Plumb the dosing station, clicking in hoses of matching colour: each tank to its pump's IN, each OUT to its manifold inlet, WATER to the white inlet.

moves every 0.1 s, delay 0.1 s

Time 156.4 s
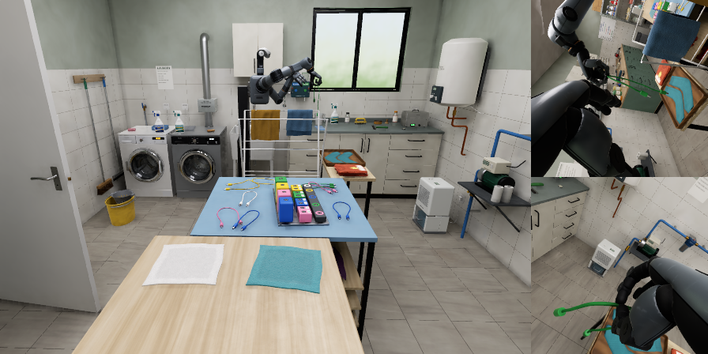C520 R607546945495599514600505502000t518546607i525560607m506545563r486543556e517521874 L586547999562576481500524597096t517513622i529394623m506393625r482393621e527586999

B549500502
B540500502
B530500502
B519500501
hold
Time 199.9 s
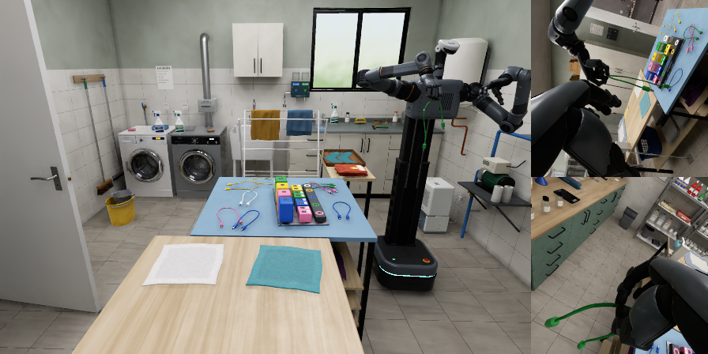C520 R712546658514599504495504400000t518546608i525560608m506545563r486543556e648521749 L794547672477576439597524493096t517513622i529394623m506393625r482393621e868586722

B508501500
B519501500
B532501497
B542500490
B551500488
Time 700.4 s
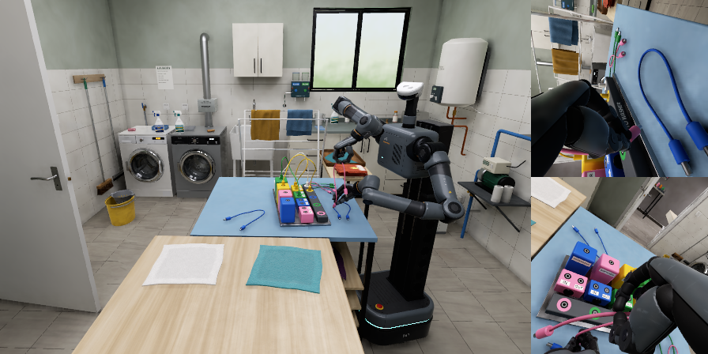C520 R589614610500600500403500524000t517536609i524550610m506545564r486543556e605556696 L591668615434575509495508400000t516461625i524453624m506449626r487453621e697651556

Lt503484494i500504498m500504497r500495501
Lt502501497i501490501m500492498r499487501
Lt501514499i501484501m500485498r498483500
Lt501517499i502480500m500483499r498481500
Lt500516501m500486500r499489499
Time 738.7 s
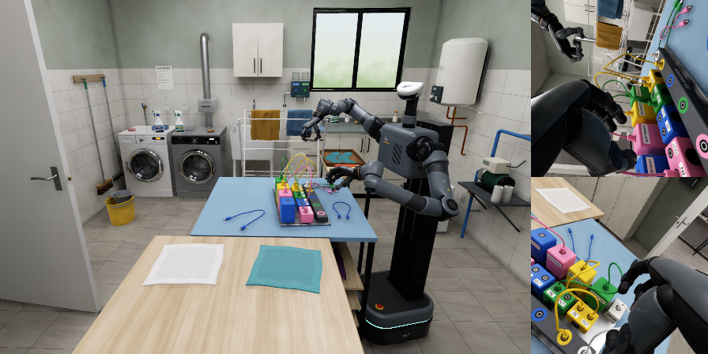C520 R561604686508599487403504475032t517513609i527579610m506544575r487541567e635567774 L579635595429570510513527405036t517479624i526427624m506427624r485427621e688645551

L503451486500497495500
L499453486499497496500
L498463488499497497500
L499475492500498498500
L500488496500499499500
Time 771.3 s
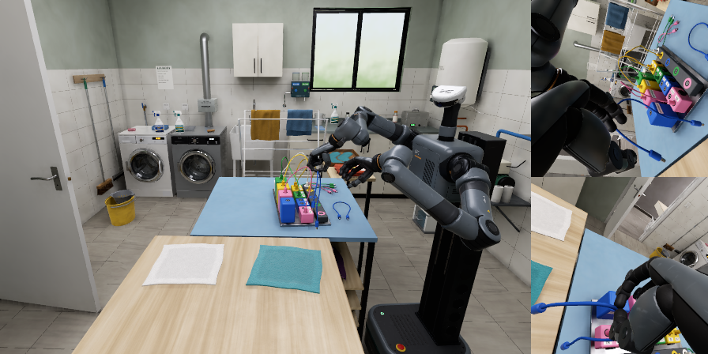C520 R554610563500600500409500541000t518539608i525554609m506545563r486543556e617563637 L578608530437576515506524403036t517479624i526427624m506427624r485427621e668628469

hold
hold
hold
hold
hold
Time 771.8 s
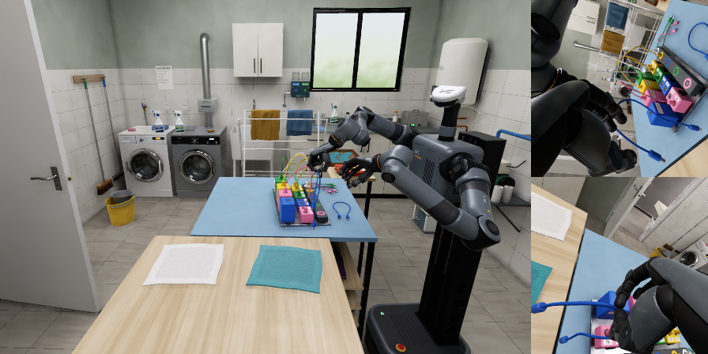C520 R554610563500600500409500541000t518539608i525554609m506545563r486543556e617563637 L578608530437576515506524403036t517479624i526427624m506427624r485427621e668628469

hold
hold
hold
hold
hold
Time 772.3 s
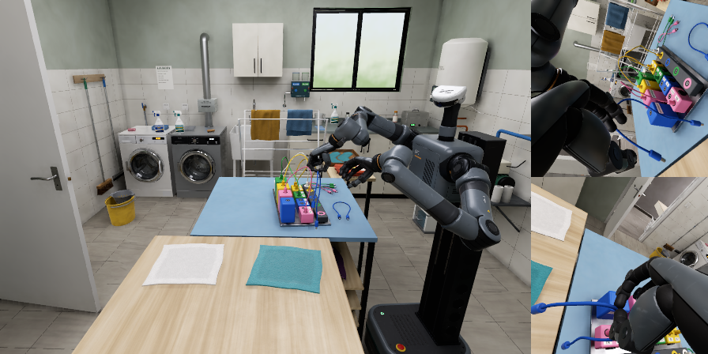C520 R554610563500600500409500541000t518539608i525554609m506545563r486543556e617563637 L578608530437576515506524403036t517479624i526427624m506427624r485427621e668628469

hold
hold
hold
hold
hold
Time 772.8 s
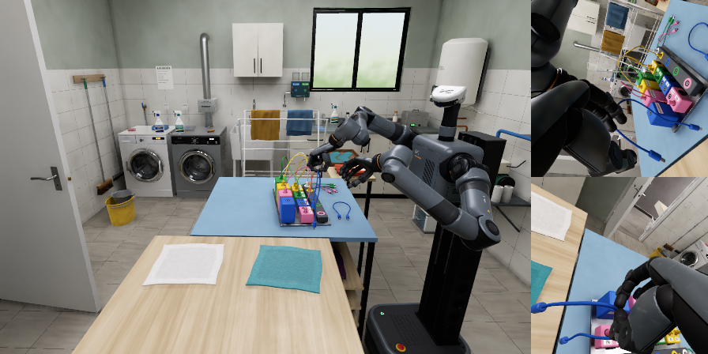C520 R554610563500600500409500541000t518539608i525554609m506545563r486543556e617563637 L578608530437576515506524403036t517479624i526427624m506427624r485427621e668628469

hold
hold
hold
hold
hold
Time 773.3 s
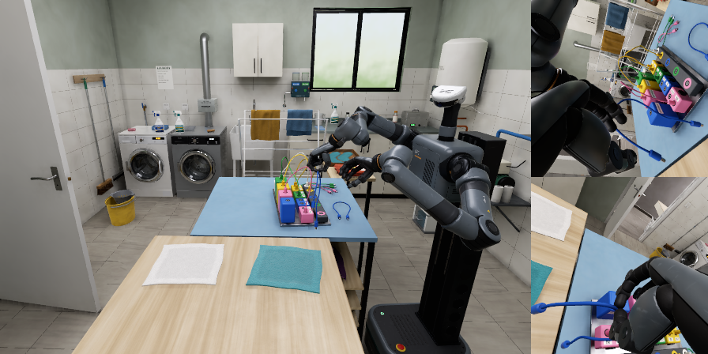C520 R554610563500600500409500541000t518539608i525554609m506545563r486543556e617563637 L578608530437576515506524403036t517479624i526427624m506427624r485427621e668628469

hold
hold
hold
hold
hold
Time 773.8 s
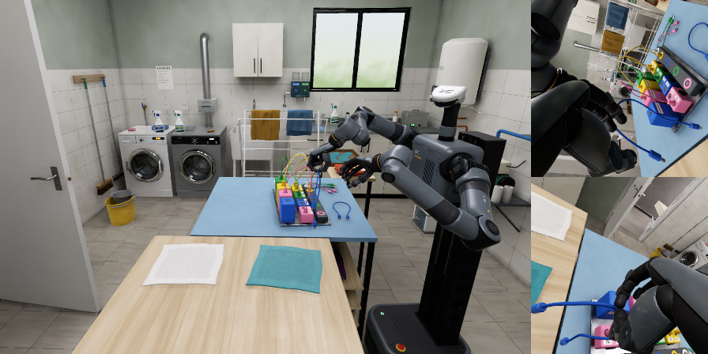C520 R554610563500600500409500541000t518539608i525554609m506545563r486543556e617563637 L578608530437576515506524403036t517479624i526427624m506427624r485427621e668628469

hold
hold
hold
hold
hold
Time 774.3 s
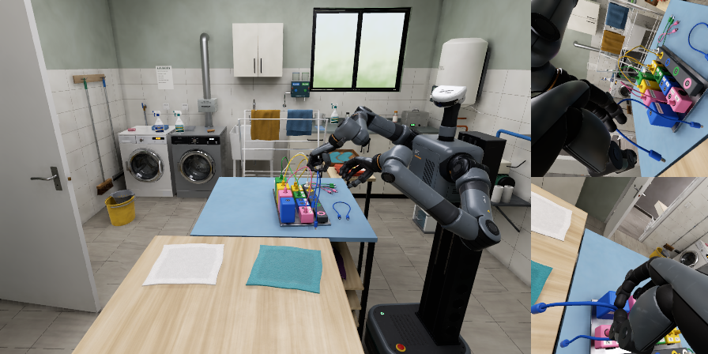C520 R554610563500600500409500541000t518539608i525554609m506545563r486543556e617563637 L578608530437576515506524403036t517479624i526427624m506427624r485427621e668628469

hold
hold
hold
hold
hold
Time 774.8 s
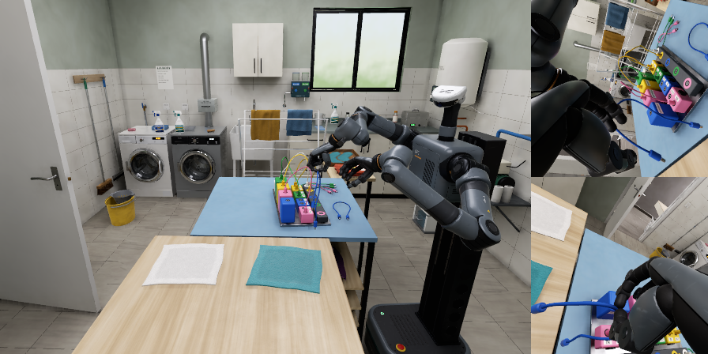C520 R554610563500600500409500541000t518539608i525554609m506545563r486543556e617563637 L578608530437576515506524403036t517479624i526427624m506427624r485427621e668628469

hold
hold
hold
hold
hold
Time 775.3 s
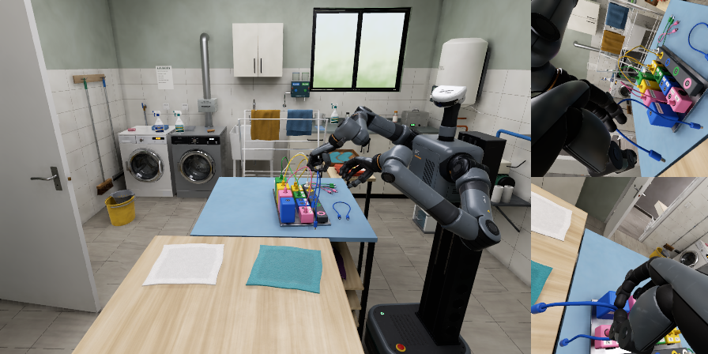C520 R554610563500600500409500541000t518539608i525554609m506545563r486543556e617563637 L578608530437576515506524403036t517479624i526427624m506427624r485427621e668628469

hold
hold
hold
hold
hold
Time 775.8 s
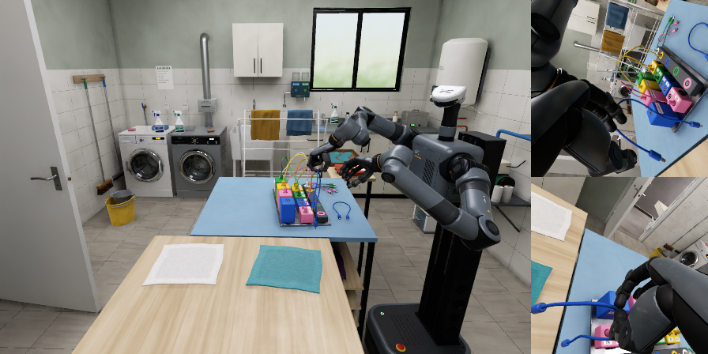C520 R554610563500600500409500541000t518539608i525554609m506545563r486543556e617563637 L578608530437576515506524403036t517479624i526427624m506427624r485427621e668628469

hold
hold
hold
hold
hold
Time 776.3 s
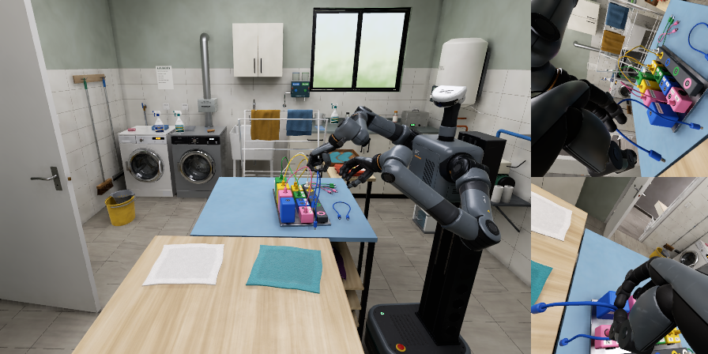C520 R554610563500600500409500541000t518539608i525554609m506545563r486543556e617563637 L578608530437576515506524403036t517479624i526427624m506427624r485427621e668628469

hold
hold
hold
hold
hold
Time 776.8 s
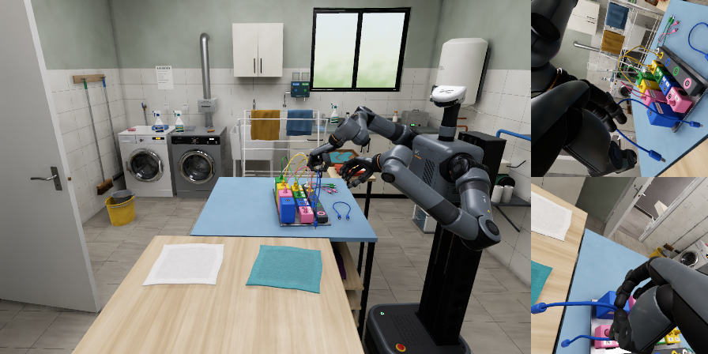C520 R554610563500600500409500541000t518539608i525554609m506545563r486543556e617563637 L578608530437576515506524403036t517479624i526427624m506427624r485427621e668628469

hold
hold
hold
hold
hold
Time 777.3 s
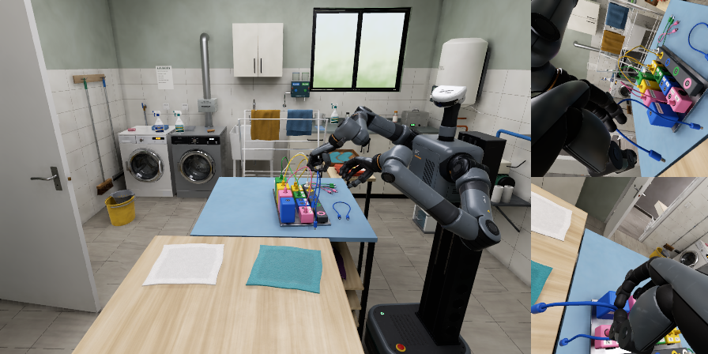C520 R554610563500600500409500541000t518539608i525554609m506545563r486543556e617563637 L578608530437576515506524403036t517479624i526427624m506427624r485427621e668628469

hold
hold
hold
hold
hold
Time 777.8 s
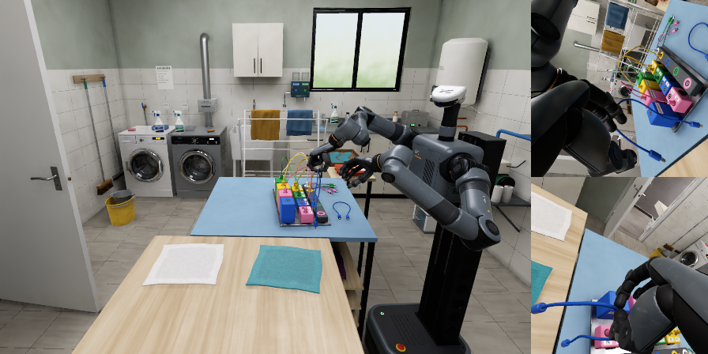C520 R554610563500600500409500541000t518539608i525554609m506545563r486543556e617563637 L578608530437576515506524403036t517479624i526427624m506427624r485427621e668628469

hold
hold
hold
hold
hold
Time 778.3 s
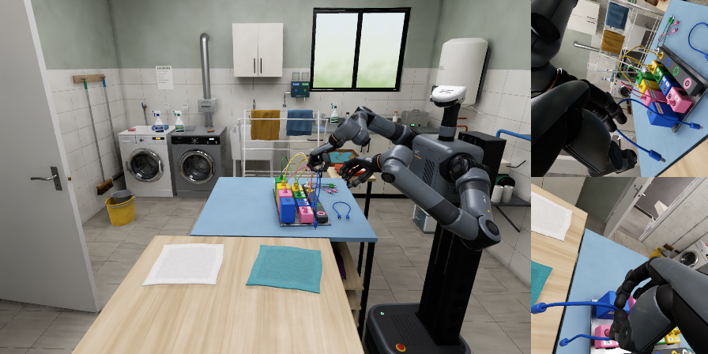C520 R554610563500600500409500541000t518539608i525554609m506545563r486543556e617563637 L578608530437576515506524403036t517479624i526427624m506427624r485427621e668628469

hold
hold
hold
hold
hold
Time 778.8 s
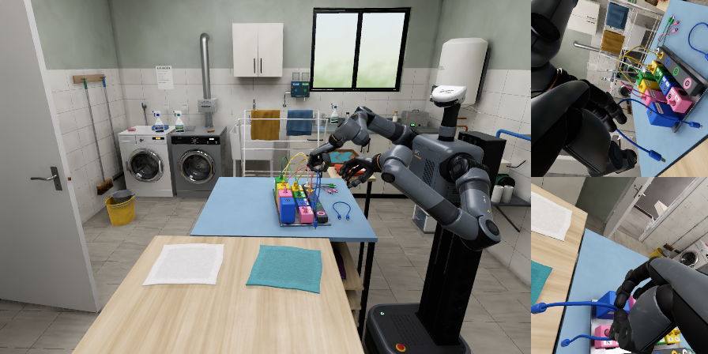C520 R554610563500600500409500541000t518539608i525554609m506545563r486543556e617563637 L578608530437576515506524403036t517479624i526427624m506427624r485427621e668628469

hold
hold
hold
hold
hold
